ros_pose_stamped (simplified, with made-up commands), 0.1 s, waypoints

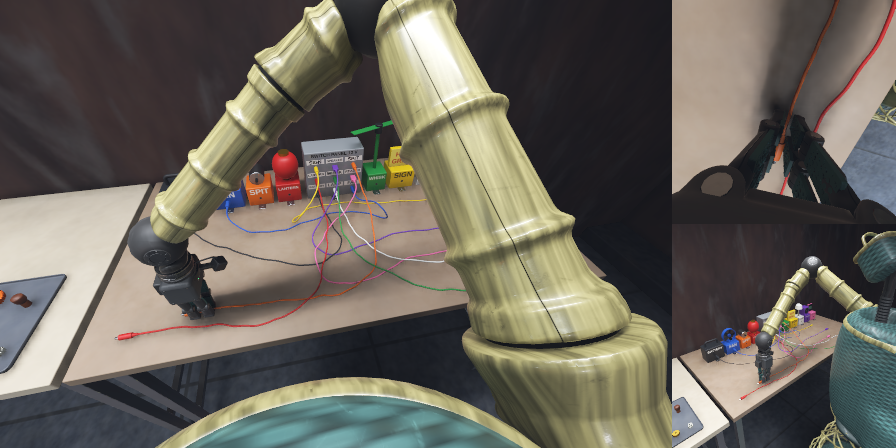R 496 217 20, 0 4 -100, -100 0 0, 11. Base. Head -13 44. Camera 130 -18 590, 70 -16 -70, -22 -98 0
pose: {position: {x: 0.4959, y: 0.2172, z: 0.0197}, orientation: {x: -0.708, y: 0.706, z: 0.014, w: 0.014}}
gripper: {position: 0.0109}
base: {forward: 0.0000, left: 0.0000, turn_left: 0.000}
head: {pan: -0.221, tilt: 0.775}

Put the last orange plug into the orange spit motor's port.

pose: {position: {x: 0.5098, y: 0.2092, z: 0.0499}, orientation: {x: -0.649, y: 0.760, z: 0.012, w: 0.015}}
gripper: {position: 0.0056}
base: {forward: -0.0002, left: 0.0000, turn_left: 0.000}
head: {pan: -0.221, tilt: 0.772}
